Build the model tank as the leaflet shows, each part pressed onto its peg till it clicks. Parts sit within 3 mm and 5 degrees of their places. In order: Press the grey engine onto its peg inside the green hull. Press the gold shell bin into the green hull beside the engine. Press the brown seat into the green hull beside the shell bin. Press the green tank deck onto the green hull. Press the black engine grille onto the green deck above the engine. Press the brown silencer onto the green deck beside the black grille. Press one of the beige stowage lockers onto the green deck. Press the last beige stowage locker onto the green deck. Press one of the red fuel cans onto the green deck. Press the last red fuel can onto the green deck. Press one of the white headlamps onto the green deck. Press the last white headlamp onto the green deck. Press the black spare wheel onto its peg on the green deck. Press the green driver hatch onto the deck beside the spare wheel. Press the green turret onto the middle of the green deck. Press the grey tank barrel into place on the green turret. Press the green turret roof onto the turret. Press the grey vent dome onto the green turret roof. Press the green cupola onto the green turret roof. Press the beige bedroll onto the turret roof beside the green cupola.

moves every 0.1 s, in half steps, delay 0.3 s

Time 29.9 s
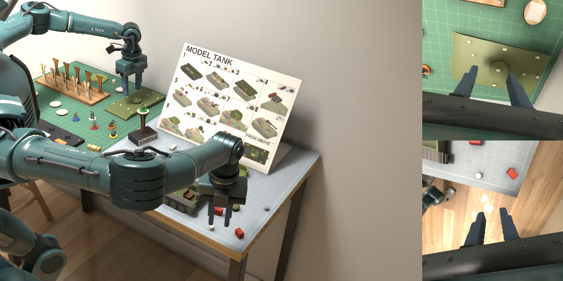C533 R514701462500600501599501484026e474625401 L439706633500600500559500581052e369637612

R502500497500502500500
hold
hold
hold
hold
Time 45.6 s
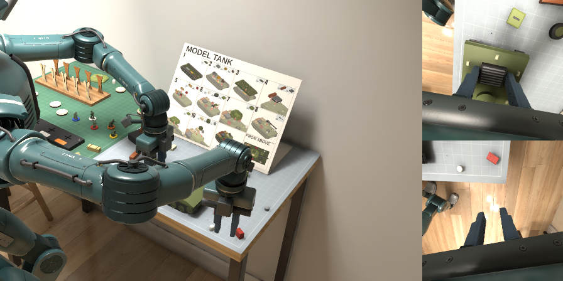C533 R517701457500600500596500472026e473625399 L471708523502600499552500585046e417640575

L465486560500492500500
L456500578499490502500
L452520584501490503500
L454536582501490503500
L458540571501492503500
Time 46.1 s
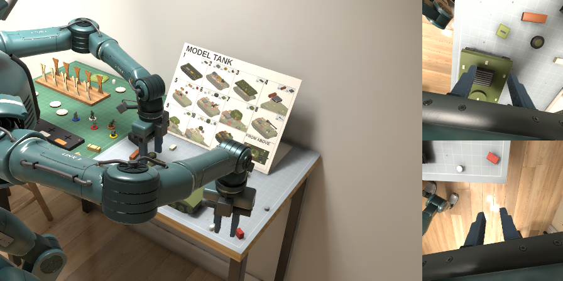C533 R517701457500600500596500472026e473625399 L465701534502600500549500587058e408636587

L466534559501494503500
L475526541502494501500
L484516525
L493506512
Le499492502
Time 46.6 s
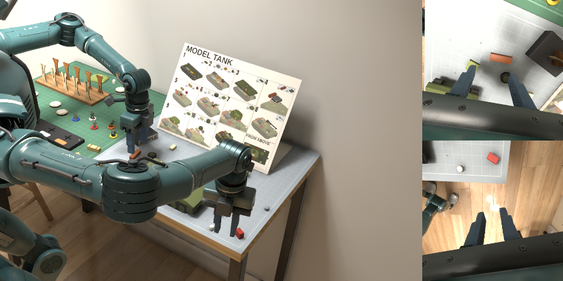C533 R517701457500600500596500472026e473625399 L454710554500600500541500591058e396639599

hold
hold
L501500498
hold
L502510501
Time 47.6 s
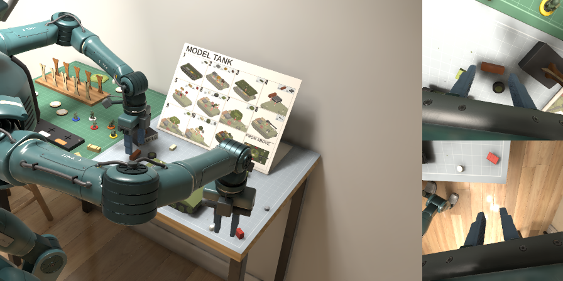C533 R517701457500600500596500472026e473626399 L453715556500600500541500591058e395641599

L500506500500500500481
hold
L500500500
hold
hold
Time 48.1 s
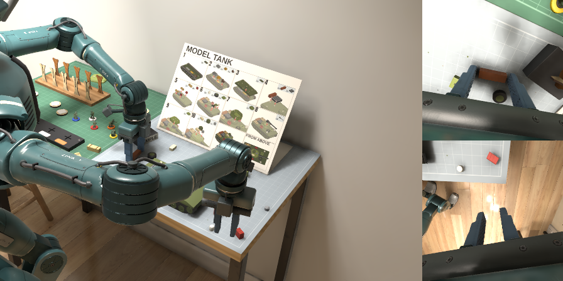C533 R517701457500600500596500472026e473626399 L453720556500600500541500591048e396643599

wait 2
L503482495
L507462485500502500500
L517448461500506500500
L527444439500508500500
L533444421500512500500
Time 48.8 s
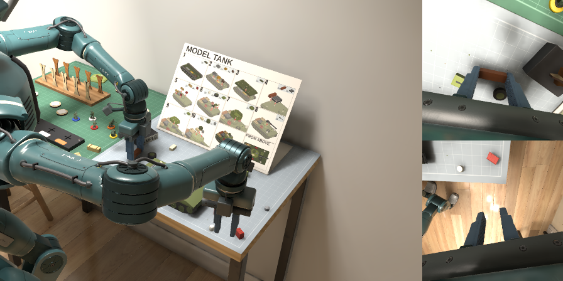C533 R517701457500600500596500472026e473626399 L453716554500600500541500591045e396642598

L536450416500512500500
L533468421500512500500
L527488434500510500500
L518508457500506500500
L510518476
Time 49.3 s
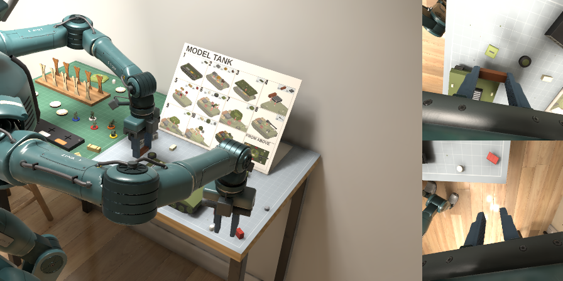C533 R517701457500600500596500472026e473626399 L462702534500600500550500586045e410636586

L504514490498502499500
L501504498
L500500500500500500500
hold
L500502500
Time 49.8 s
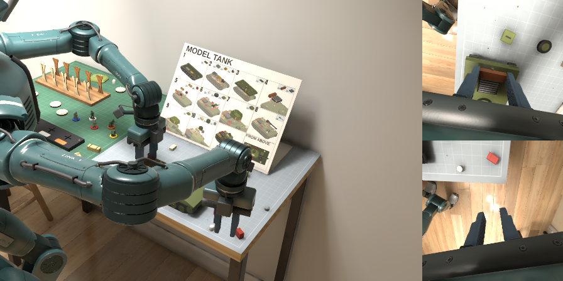C533 R517701457500600500596500472026e473626399 L465705527500600500553500585045e413638580

L500508500499500497500
L498514499499498494500
L498512499
L500508500
L500510500
L500512500
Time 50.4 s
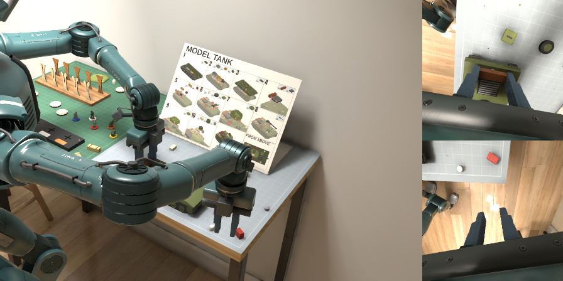C533 R517701457500600500596500472026e473626399 L464707527502600500552499585045e413639581

L500516500
L500526500
L500532500
L503536499
hold
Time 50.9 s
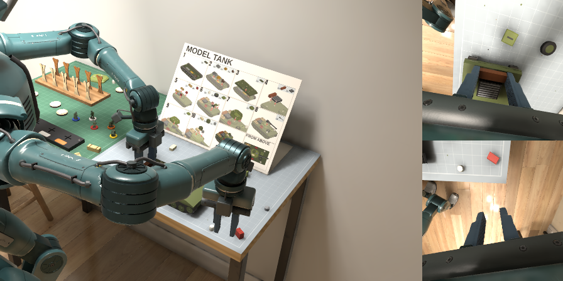C533 R516700457500600500596500472026e473626399 L464708528502600500552499585045e413640581

L501528498
L501514498
L501500498
L501498498
hold
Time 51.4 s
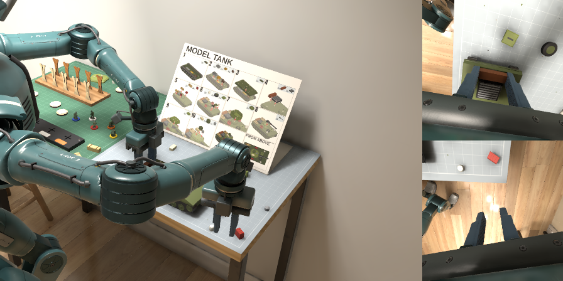C533 R517701457500600500596500472026e473626399 L464709528502600500552499585045e413641581

hold
hold
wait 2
L500498500499500497510
L500498500499500497505
L500500500
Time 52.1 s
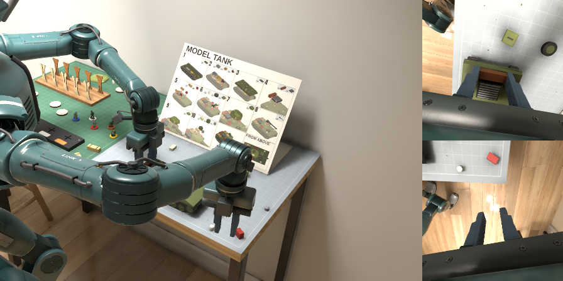C533 R517701457500600500596500472026e473626399 L464709527502600500552499585045e413640581

L502500501500500500500
L500490500
L497470501
L489462510500498500500
L475468522e483474527
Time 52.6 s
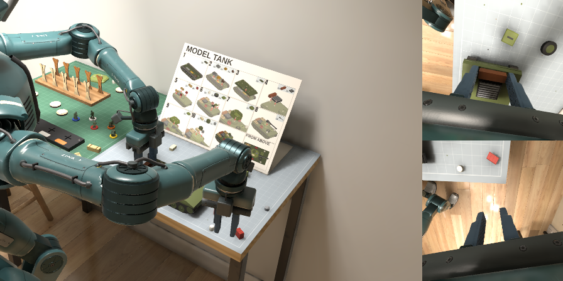C533 R517701457500600500596500472026e473626399 L465708527503600500552499585050e413640581

L453484537499496502477
L429502553499492502500
L416518563501490503500
L411524567501490503500
L410526569501492503500
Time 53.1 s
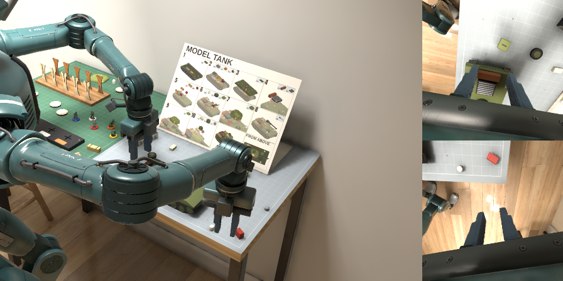C533 R517701457500600500596500472026e473625399 L456701533502600500550499587043e405635591

L410526569501492503500
L416524563501490503500
L427520553499492502500
L443516542501494503500e434496527
L463512529
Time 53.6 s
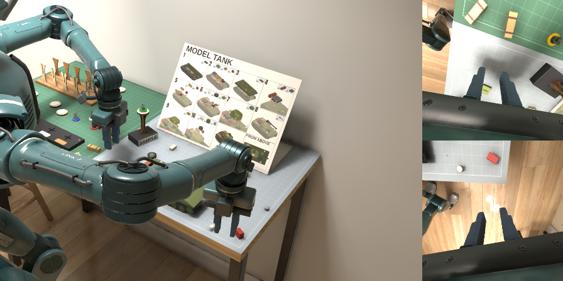C533 R517701457500600500596500472026e473625399 L432708552501600500542499591027e381637608

L480506516
L491502506
L496500502500498500500
L500500500
hold
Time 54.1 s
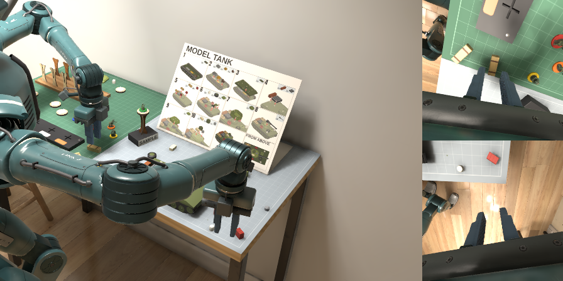C533 R517701457500600500596500472026e473625399 L420711561500600500539500592027e369637612

hold
L500518500
L502536501
L502538501
L500532500
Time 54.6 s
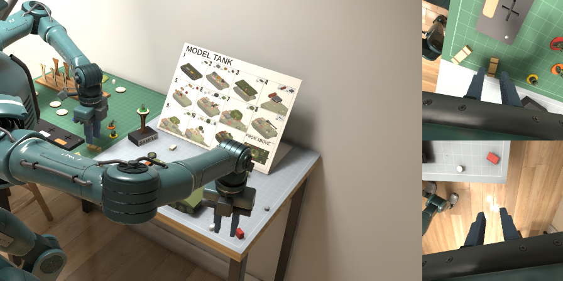C533 R517701457500600500596500472026e473625399 L420712561500600500538500593027e369638612

L498522499
L500512500500500500481
hold
hold
hold
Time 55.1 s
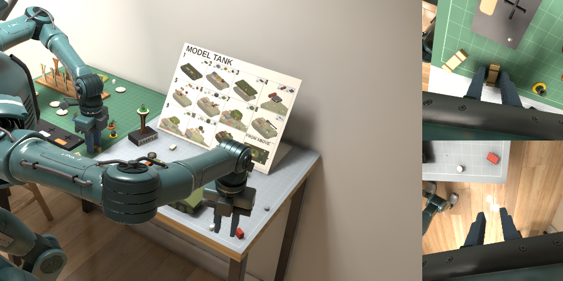C533 R517701457500600500596500472026e473625399 L420720561500600500538500593027e370642611

hold
hold
hold
L508482498500500500504
L521466497500502500500
L550464489500504500500
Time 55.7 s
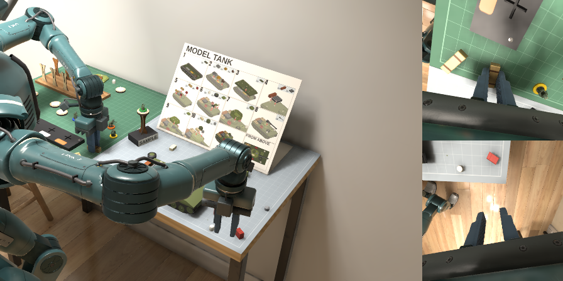C533 R517701457500600500596500472026e473625399 L420720561500600500538500593014e371642611

L579466483500506500500
L597466473500508500500
L604464466500508500500e591484453
L605464457500508500500e591478446
L602464450501508498500e585486440
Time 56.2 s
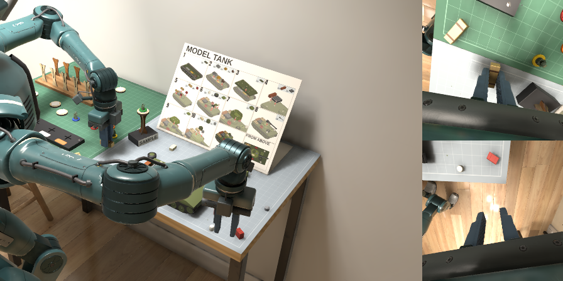C533 R517701457500600500596500472026e473625399 L436711557500600500542500591014e383638606

L599468444501508498500e580494432
L593474438500508500500e574496426
L580488439500508500500
L563502448501506498500
L543514465499504497500
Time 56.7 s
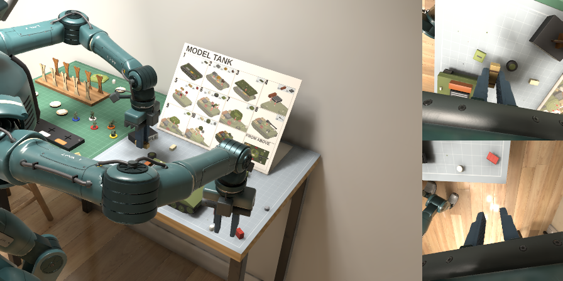C533 R517701457500600500596500472026e473625399 L464701542499600500549501587014e407635588

L523520482
L509516494
hold
hold
hold
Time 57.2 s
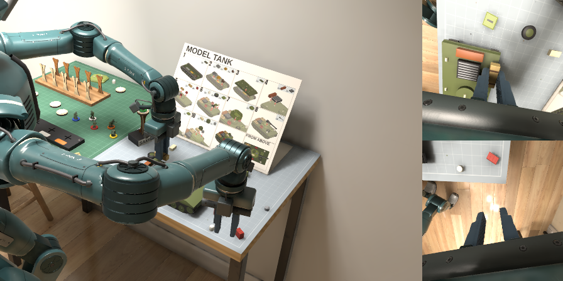C533 R517701457500600500596500472026e473625399 L475704534499600500552500585014e416638577

L497508501503500499500
L496516500
L498514499503500499500
L500510500
L500510500
L500512500
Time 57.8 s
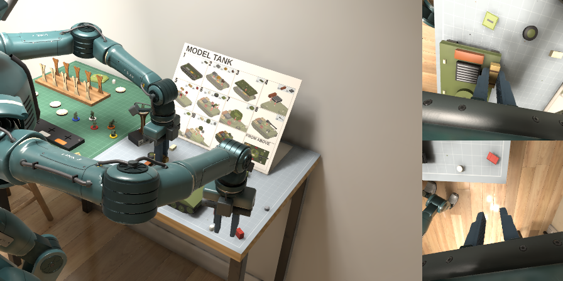C533 R517701457500600500596500472026e473625399 L474706534500600501552499586014e416639577

L500516500
L500524500
L499530502
L499534502
L499536502
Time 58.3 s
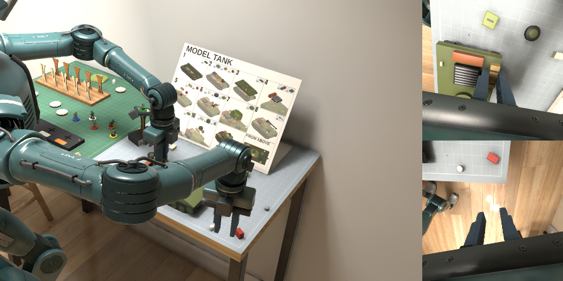C533 R517700457500600500596500472026e473625399 L474708534500600502552498586014e416640577

L499532502
L499518502
L499504502
L500500500
hold
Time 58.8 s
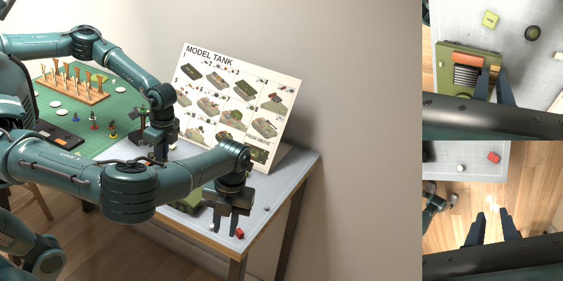C533 R517701457500600500596500472026e473625399 L474708534500600502552498586014e416640577

hold
hold
L500500500500500500510
L500500500500500500505
L499496502
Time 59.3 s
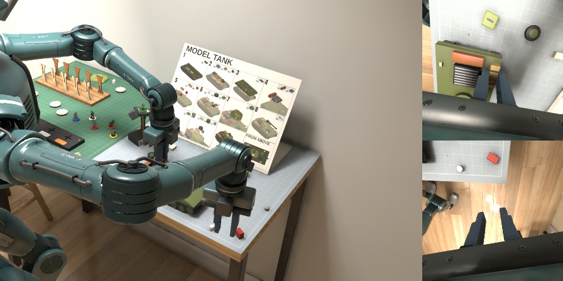C533 R517700457500600500596500472026e473625399 L474708534500600502552498586014e416640577

L497480501
L494464501500502500500
L479462503499506502500
L460470508499510502508
L433484517500516500500
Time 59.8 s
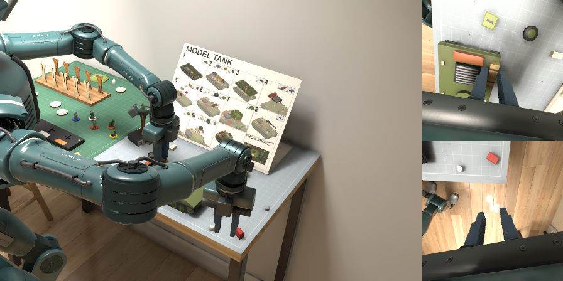C533 R517701457500600500596500472026e473625399 L474704534501600502552498585019e415637578

L409498521499520502500
L396510522499522502500
L395520521499524502500
L394526523499526502500
L392528522499526502500
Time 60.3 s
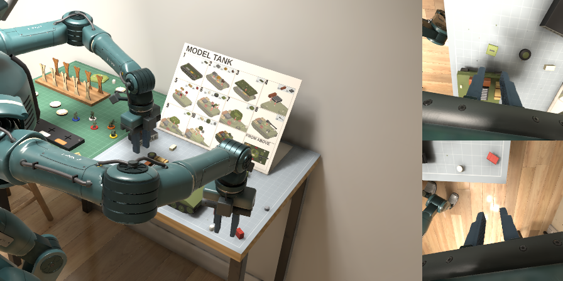C533 R517701457500600500596500472026e473625399 L454701538501600502565498576027e404634592

L394526523499524502500
L399524522499522502500e435502540
L408522518499520502500
L425518514499518502500
L449514510499512502500
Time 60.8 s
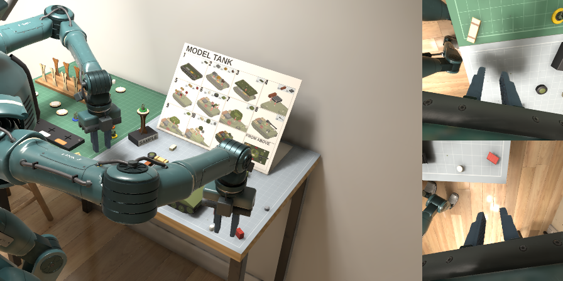C533 R517701457500600500596500472026e473625399 L422709545501600501582499557027e386636605

L467508508499508502500
L483504504
hold
hold
L502518501
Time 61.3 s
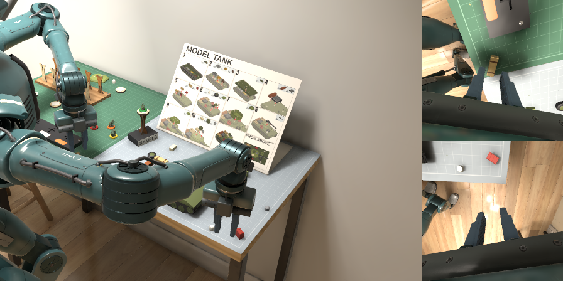C533 R517701457500600500596500472026e473625399 L411711547500600500587500550027e376637610

L502534501
L503538499
L503532499
L500522500
L499510502500500500482
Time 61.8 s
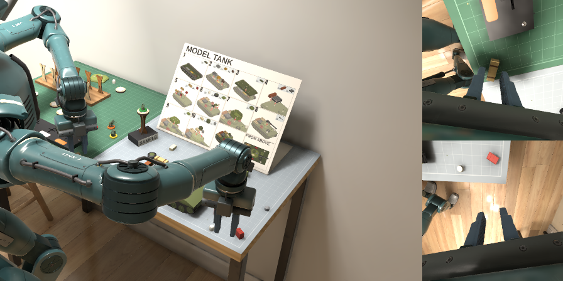C533 R517701457500600500596500472026e473625399 L412717547500600500587500550027e377641609

L500504500
hold
hold
hold
L500500500500500500494
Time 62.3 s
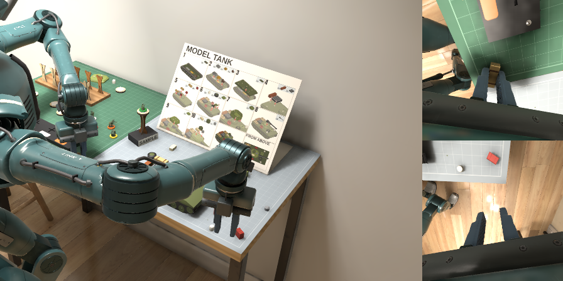C533 R517701457500600500596500472026e473625399 L412720547500600500587500550014e377643609

L500500500500500500504
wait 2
L502484497500498500500
L505470489500494500500
L514468474500490500500
L523472460500484500500e549488479
L522480462500484500500
L514490474500490500500
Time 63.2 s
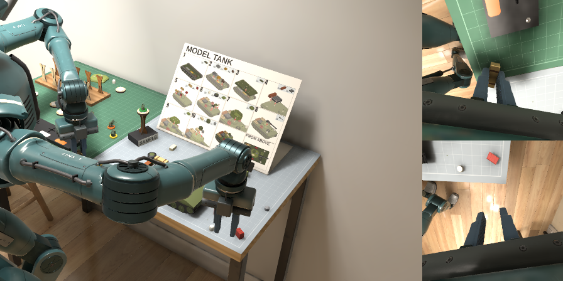C533 R517701457500600500596500472026e473625399 L414714543500600500584500555014e380641608

L507496485
L502498497500498500500
L500500500
hold
hold
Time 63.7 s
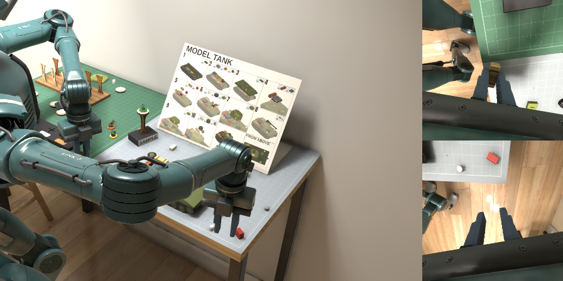C533 R517701457500600500596500472026e473625399 L417712538500600500580500560014e388640604

B508497500
B522492499
B537487498
B546484498
B549483498
B545484498
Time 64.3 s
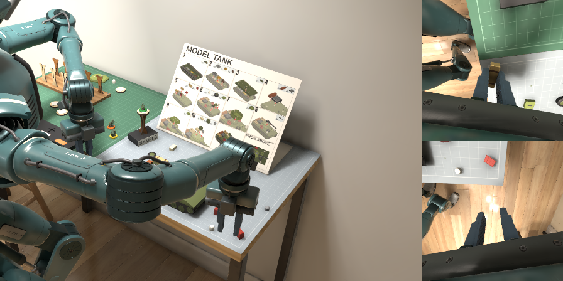C533 R523700458500600500596500471026e482625400 L423712539500600500580500560014e397640606

B536487498
B522492498
hold
hold
hold
